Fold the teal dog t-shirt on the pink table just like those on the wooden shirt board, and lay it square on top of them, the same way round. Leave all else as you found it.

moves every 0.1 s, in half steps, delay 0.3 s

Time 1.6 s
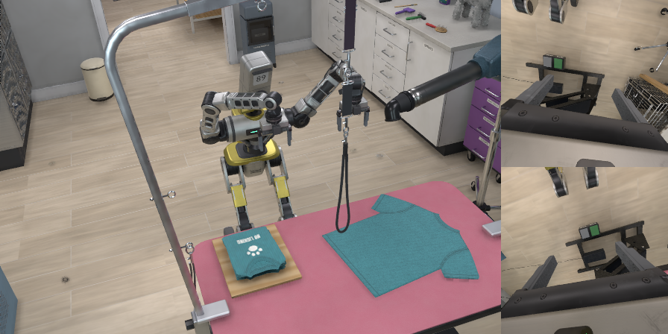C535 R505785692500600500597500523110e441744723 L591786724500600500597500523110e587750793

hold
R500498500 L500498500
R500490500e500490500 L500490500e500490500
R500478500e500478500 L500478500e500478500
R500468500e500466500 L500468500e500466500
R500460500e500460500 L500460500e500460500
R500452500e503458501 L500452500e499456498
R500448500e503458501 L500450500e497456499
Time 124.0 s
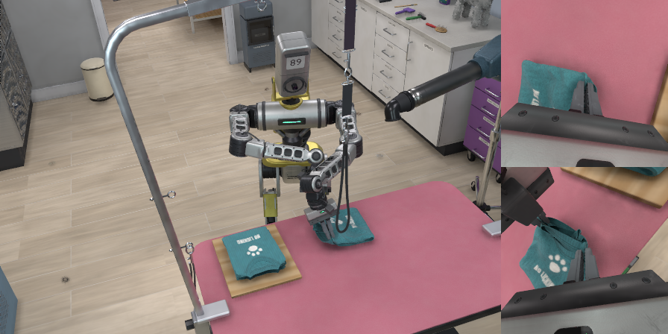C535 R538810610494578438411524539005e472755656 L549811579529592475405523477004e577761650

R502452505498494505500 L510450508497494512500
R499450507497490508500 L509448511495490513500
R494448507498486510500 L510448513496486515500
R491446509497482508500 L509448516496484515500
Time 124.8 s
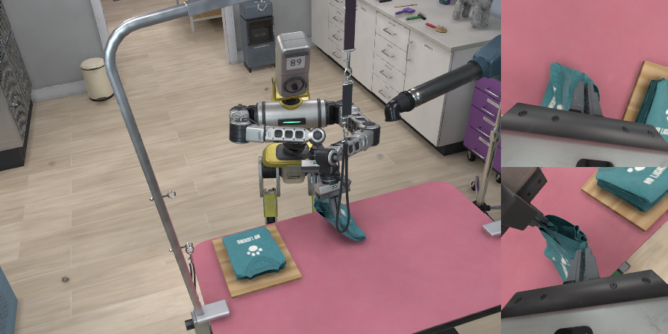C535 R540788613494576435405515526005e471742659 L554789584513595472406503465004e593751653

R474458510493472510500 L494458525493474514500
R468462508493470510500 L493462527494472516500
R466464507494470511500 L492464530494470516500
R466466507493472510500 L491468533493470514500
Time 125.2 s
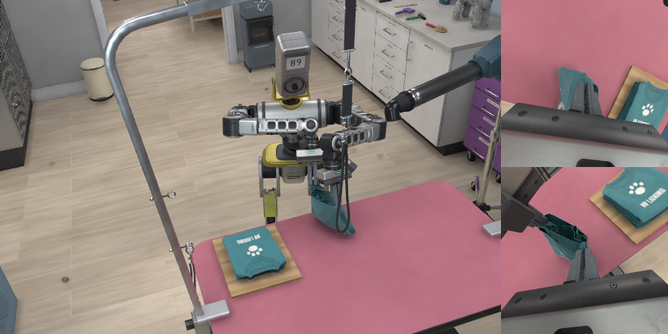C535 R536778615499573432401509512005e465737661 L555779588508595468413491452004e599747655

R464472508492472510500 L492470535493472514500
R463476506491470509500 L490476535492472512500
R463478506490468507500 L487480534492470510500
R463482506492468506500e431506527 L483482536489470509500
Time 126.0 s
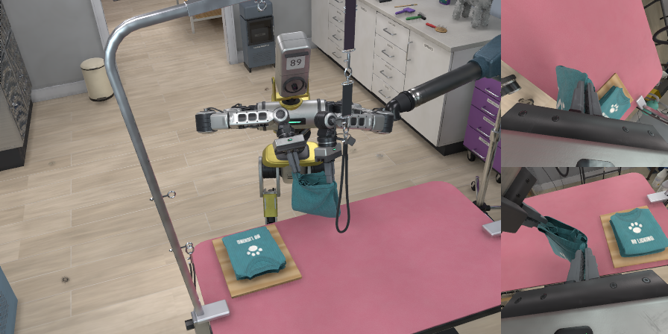C535 R521765618521566428406495468005e439735669 L550766602505591459444469424004e605742659

R471492500490468507495 L479492536489470509500e493478508
R473494499491468504500 L480494533490470507500e490466511
R476494500492470502500 L480494533491472504500e484460514
R478494499489472501500 L480496533491474504500e481458515
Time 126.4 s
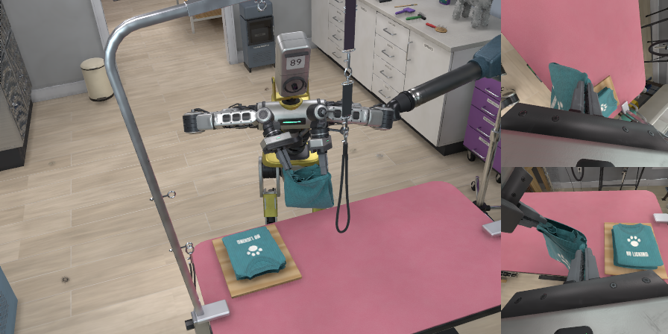C535 R514762619535561429416488448005e426739675 L546763610507588454464459416004e605739660

R479498498489472501500 L479496531491474504500e479458516
R479498498490472502500 L479496531491474504500e474460514
R479498498492472502500 L480496529491474504500e470468511
R484498499491472500500 L480498529491474504500e469468514
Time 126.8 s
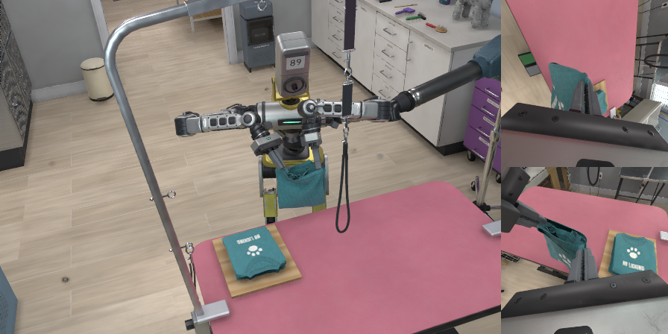C535 R509761619549557434430482431003e416745681 L542762618514585449483451414004e602731663

R486498498489474501500 L481500526493476503500e468466517
R490498498494482501500 L488500517495484502500e479476512
hold
hold
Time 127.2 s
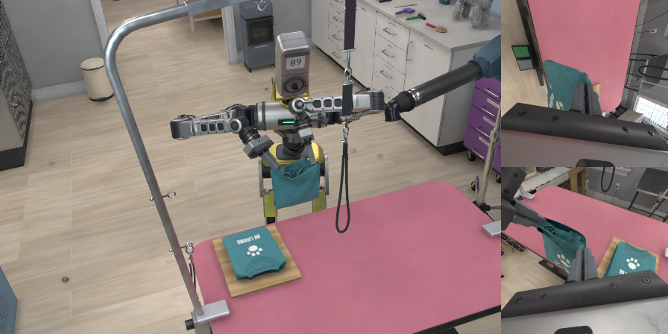C535 R505761619562553442445477420003e411751686 L537762624521582447501445416004e596724666

hold
R500500500498500501500 L500498500
hold
hold
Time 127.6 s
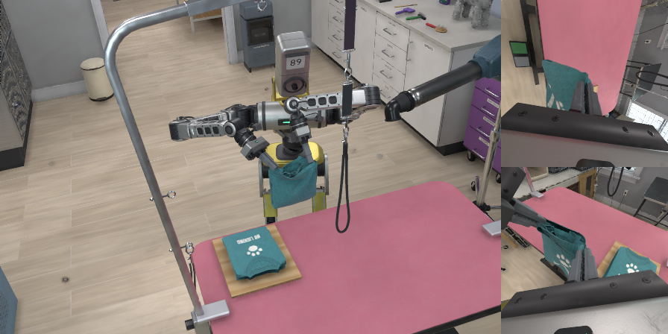C535 R504760619566552446451475416003e410753686 L536762626524581446507444418004e594721667

L500498500
hold
hold
hold
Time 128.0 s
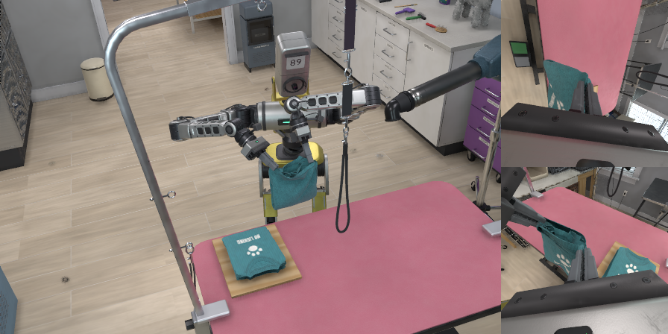C535 R504760619566551445451474417003e410753686 L536761626524581446507444418004e594721667

hold
hold
hold
hold
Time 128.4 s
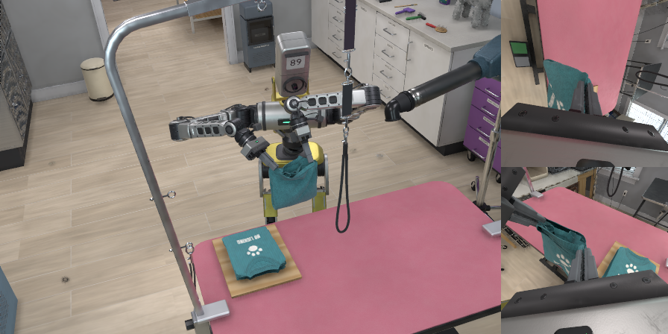C535 R504760619566551445451474417003e410753687 L536761626524581446507444418004e594721667

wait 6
B500500498
B500500492
B500500483
B500500475
R498500501 B500500467
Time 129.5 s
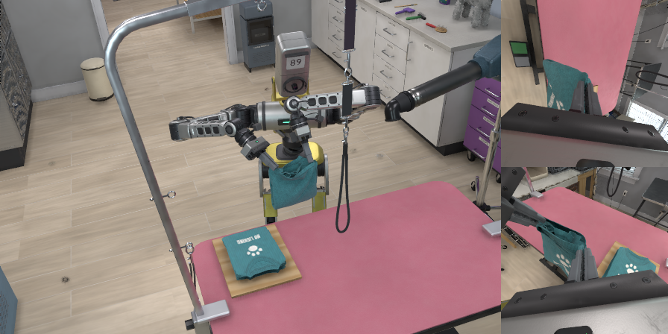C535 R504760619566551445451474417003e410753687 L536761626524581446507444418004e593721667

L498500501 B500500460
R498500501 B500500453
B500500447
R498500501 B500500441
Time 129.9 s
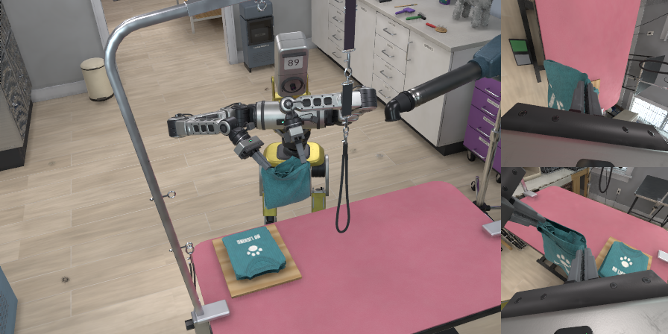C535 R495760620562551441446474420003e406753695 L528761626520581445501444417004e588721663

B500500435
L498498501 B500500430
B500500426
R498500501 B500500422
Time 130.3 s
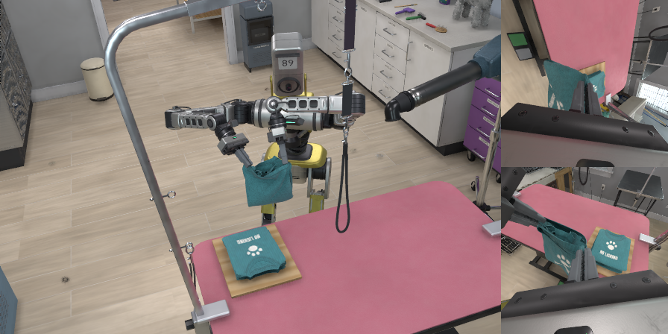C535 R477760627552552432434474430003e401753714 L510761627512581443489444418004e576721654

R498500501500502500500 L500500500 B500500419
B500500417
B500500416
B500500415
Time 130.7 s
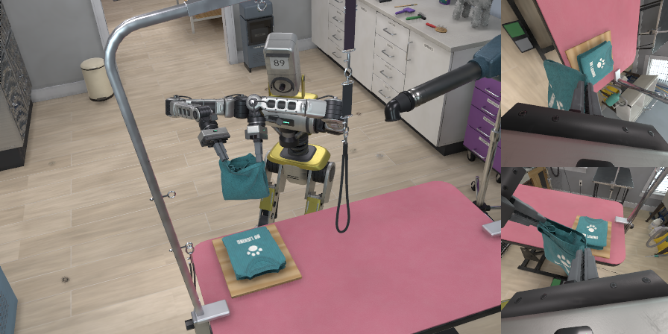C535 R454761640536552422420474445003e398753741 L486761633499581441471444423004e556721645

B500500415
B500500416
B500500418
B500500420
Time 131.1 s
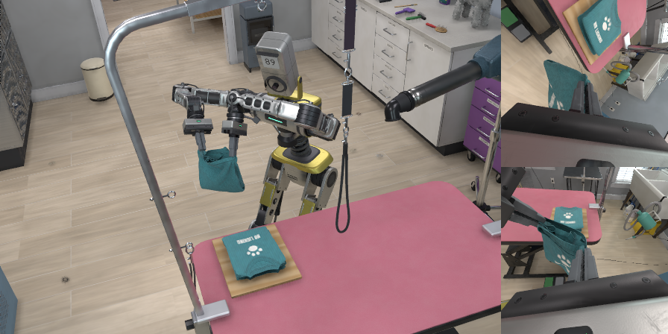C535 R431761661515551416409474468003e402753773 L460761646485581443453444432004e531721641

B500500423
B500500427
B500500432
B500500437
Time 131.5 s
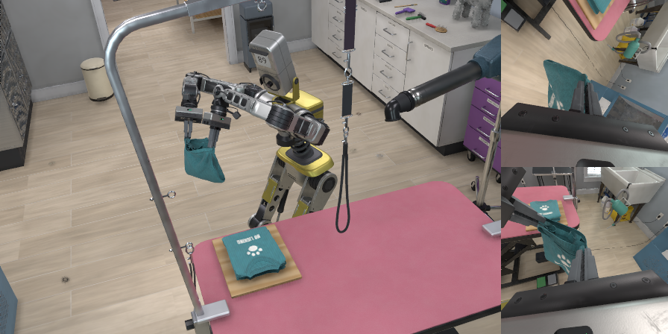C535 R415761686494551414404474491003e414753802 L439761664471581449438444446004e507721642

B500500443
B500500449
R502498499 L501500497 B500500456
R501498497 B500500463
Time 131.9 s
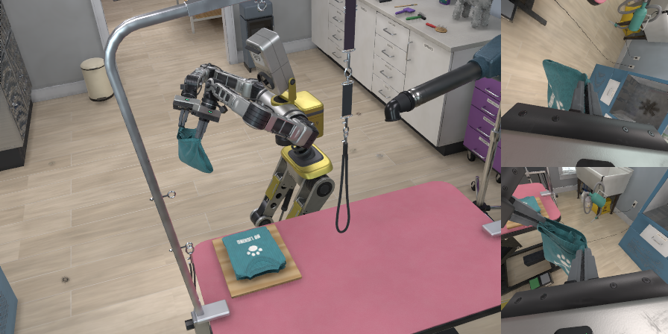C535 R406760710477551417404474511003e429753823 L426761684461581456428443460004e487721648

B500500470
B500500478
B500500486
R501500497 L501500497
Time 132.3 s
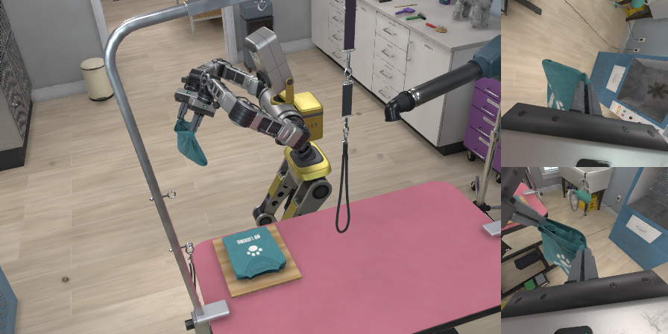C535 R403760726466551421406474523003e442753835 L419761697456581462423443470004e475721654

B505500499
B514500500
L498500501499500498500 B525500500
R494504501 B536500500
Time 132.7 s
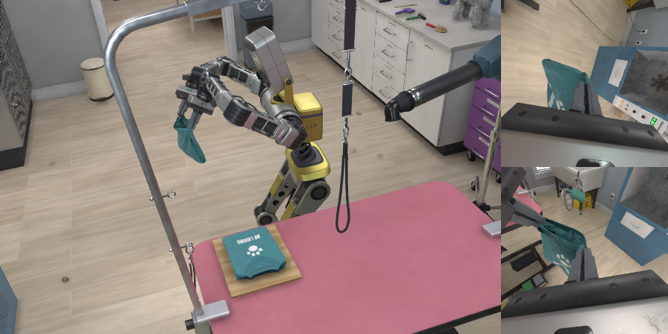C535 R403760732462551423408474528003e446753839 L417761702454581464422443473004e471721656

B545500500
L497502499 B553500500
B559500501
B564500501
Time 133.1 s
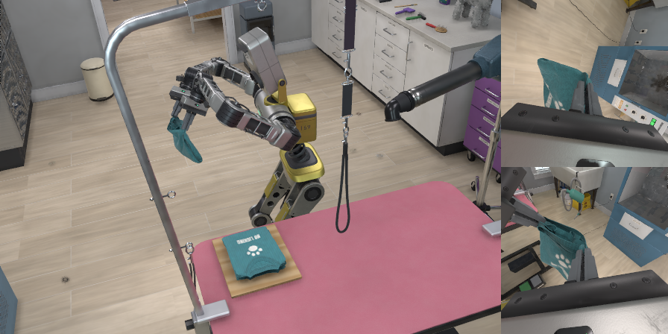C535 R394760729462551423408474528003e437753837 L408761700454581463422444473004e462721654

B568500500
R500500500 B569500500
B568500501
B565500501
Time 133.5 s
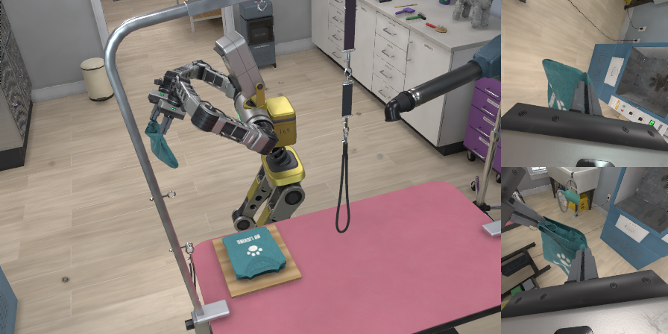C535 R369760724462552423408474528003e412753832 L384761695454581463422444473004e438721649

B561500500
B555500500
B548500500
B539500500
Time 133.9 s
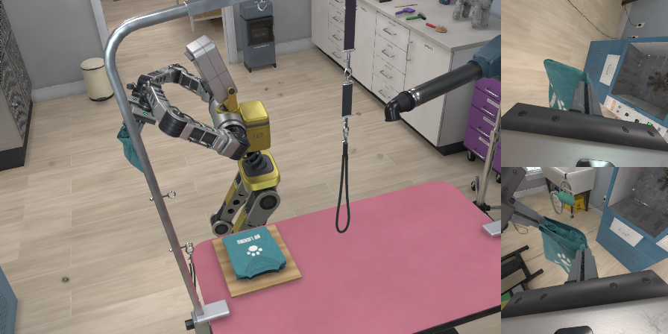C535 R341760718463552423407474527003e384753826 L356761689455581463422444473004e410721643

R503498501500500500500 B530500500
B519500501
B508500501
B501500503
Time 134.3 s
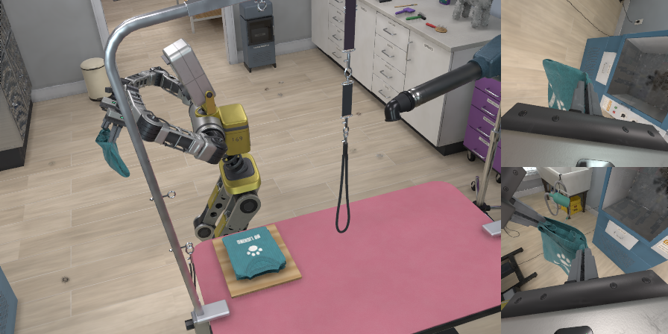C535 R320761714463552423407474527003e363753822 L335761685455581463422444473004e389721639

B500500508
B501500516
B502500524
R499500498 L501500497 B503500531
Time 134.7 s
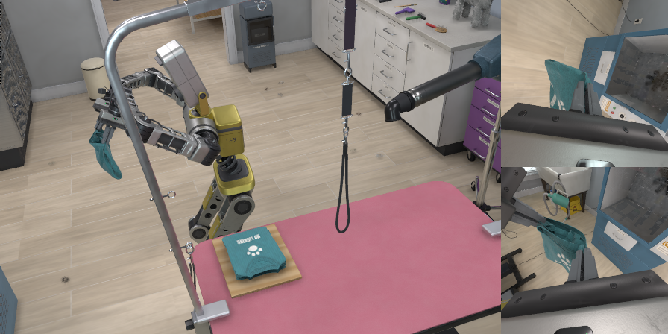C535 R315760713463552423407474527003e358753821 L330761683455581463422444473004e384721638

B503500538
L499500498 B503500544
B504500550
R502500499 B504500555
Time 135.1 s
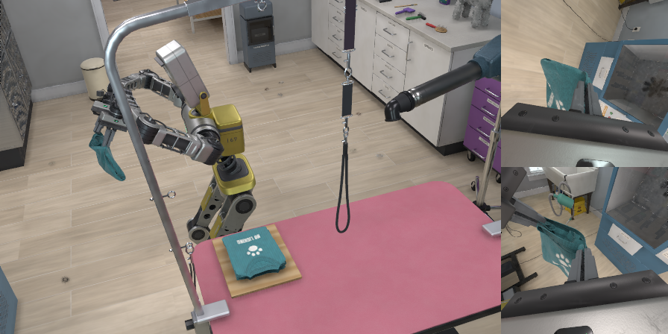C535 R316760704468552420406474521003e351753815 L333761676457581460424444468004e389721634

B504501561
R501500497500498500500 L502500499 B505501566
B505500571
B505500574
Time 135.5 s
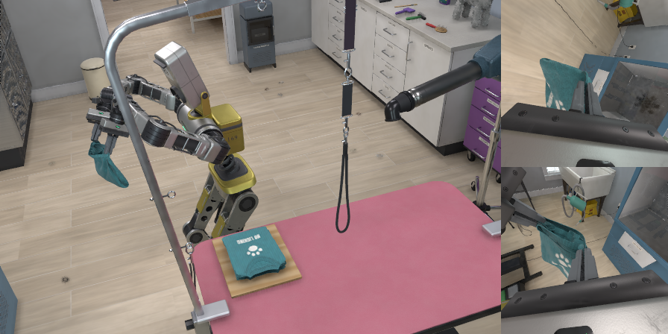C535 R318760687480552417404474507003e337753801 L339761661463581454429444457004e401721628

B505500578
L502498499 B506501580
B506501583
B506500584
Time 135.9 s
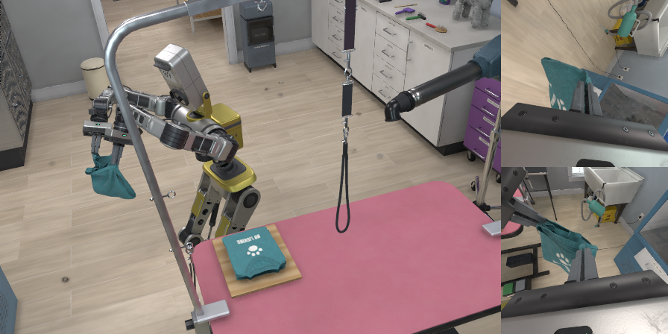C535 R326760662498552414404474486003e321753777 L351761641473581448439444444004e420721621

B506500586
B506500586
B506501586
B506501585
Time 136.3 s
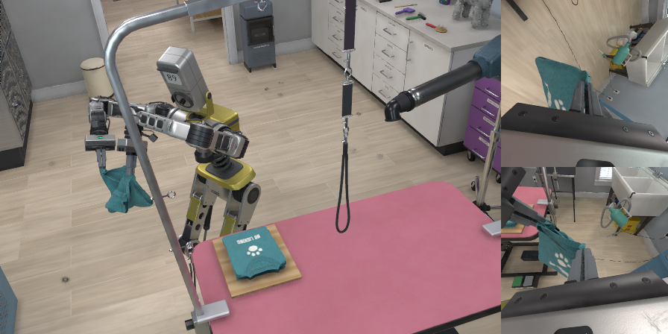C535 R342760635519552417411474463003e308753747 L371761622487581443455444431004e442721619

B506501583
B505500581
B505500579
B505500576
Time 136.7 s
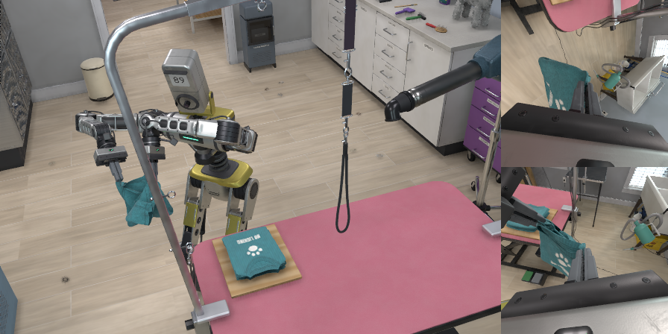C535 R364760613540552424423474442003e304753712 L397761607502581441474444421004e466721623

B505500572
B505500567
B505501563
R498500501 B504501558
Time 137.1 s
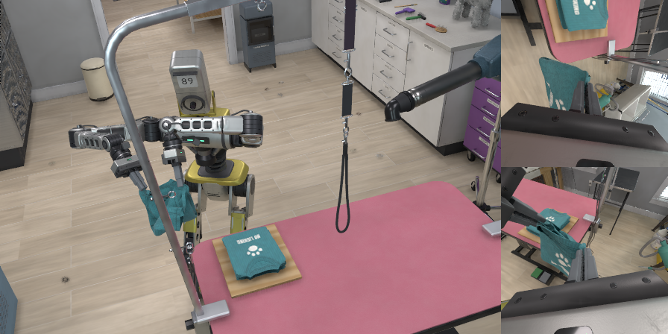C535 R389760598556552435438474426003e307753680 L422761600515581444493444418004e486721632

L500500500 B503500552
B503500545
B503500539
B503500533
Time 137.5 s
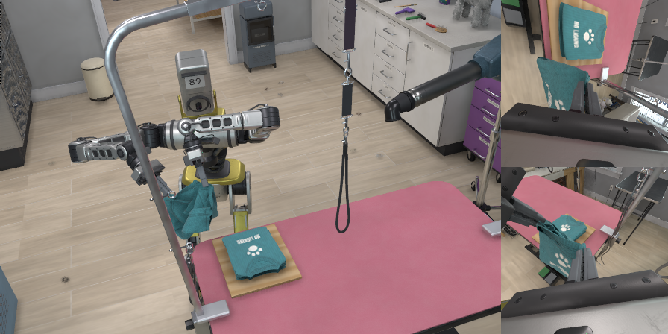C535 R412760591568552447454474415003e316753656 L444761599526581448509444418004e500721642

L500500500 B502500526
R498500501 B501500519
B500500512
R496500502 L497500499
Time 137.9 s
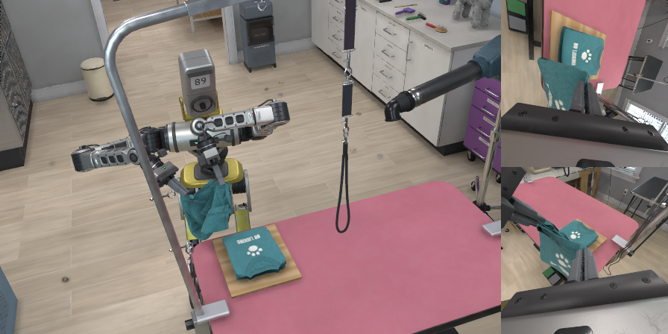C535 R427760588573552456464474410003e323753641 L457761600532581451519444419004e508721649

hold
hold
hold
hold
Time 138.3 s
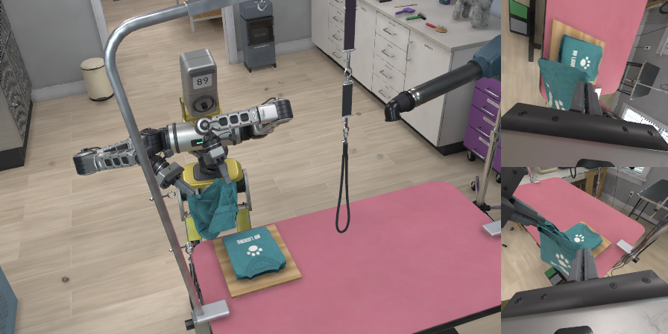C535 R431760588575552459468474409003e326753637 L462761601534581452522444420004e510721652

hold
hold
L500500500
hold
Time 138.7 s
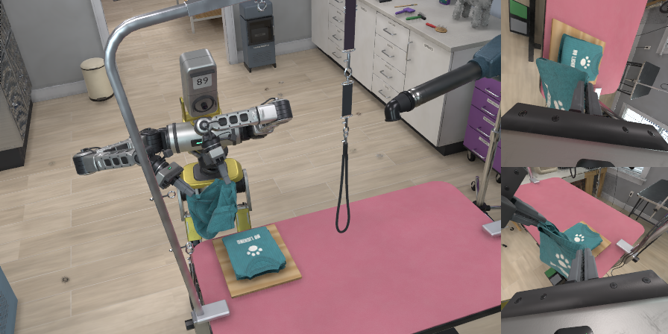C535 R431760588575552459468474409003e326753637 L461761601534581452522444420004e510721652

hold
hold
hold
hold
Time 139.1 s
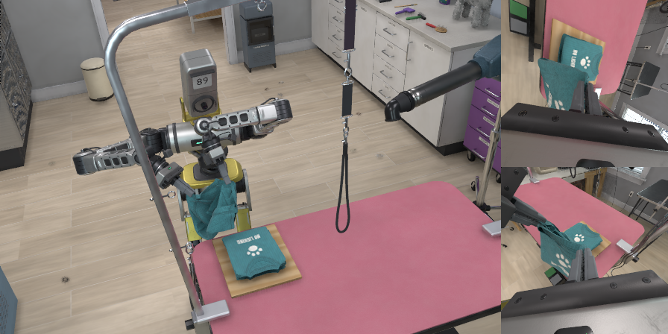C535 R431760588575552459468474409003e326753637 L461761601534581452522444420004e510721652

hold
hold
hold
hold
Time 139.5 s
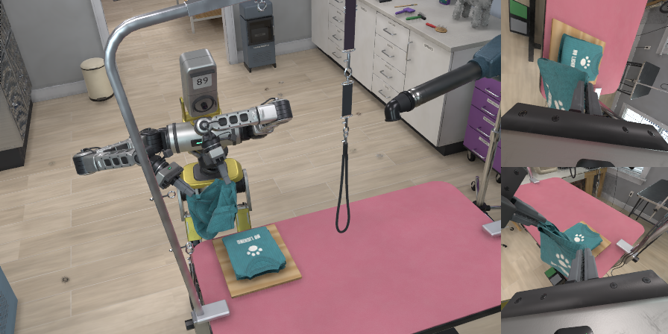C535 R431760588575552459468474409003e326753637 L461761601534581452522444420004e510721652

hold
hold
hold
hold
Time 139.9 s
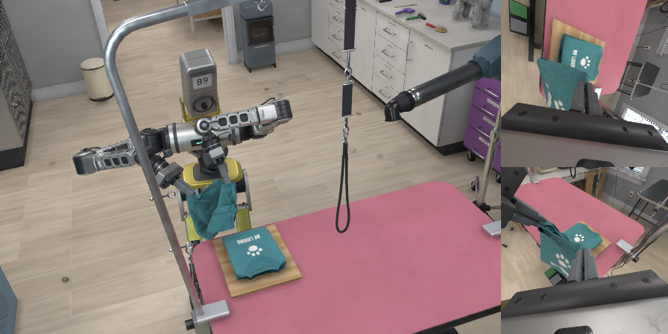C535 R431760588575552459468474409003e326753637 L461761601534581452522444420004e510721652

hold
B500500508
B500500524
R503500501 L503500501 B500500542
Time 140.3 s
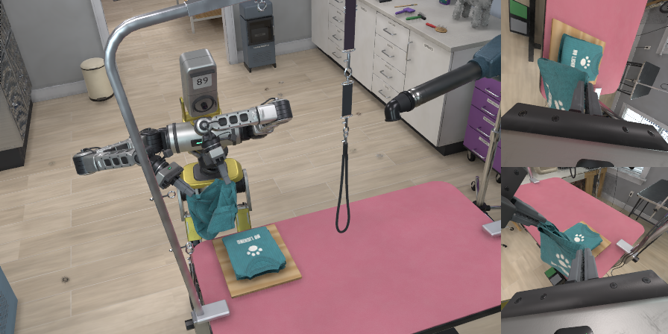C535 R431760588575552459468474409003e326753637 L461761601534581452522444420004e510721652

B500500555
R503500501 L503500501 B500500563
B500500566
R502500499 B500500562
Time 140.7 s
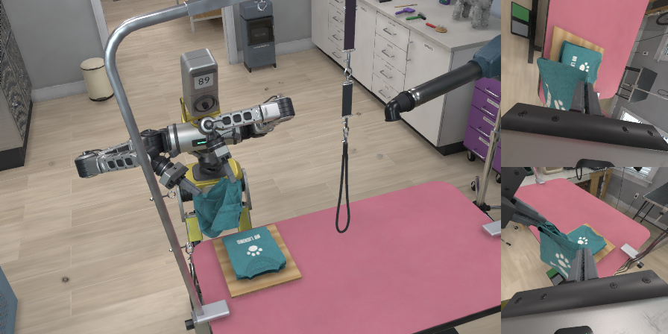C535 R439760588578551464474474407003e331753631 L468761603537581455527444422004e514721657

B500500552
R498500501 B500500538
B500500520
hold
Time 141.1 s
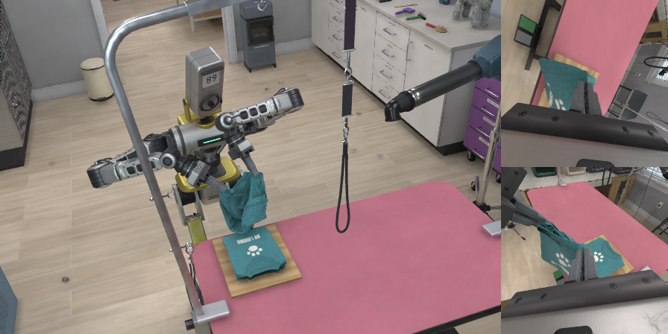C535 R462760592583552479492474404003e348753614 L488761613545581462541444428004e522721674

R497500499 L497500499
R497500499
hold
hold
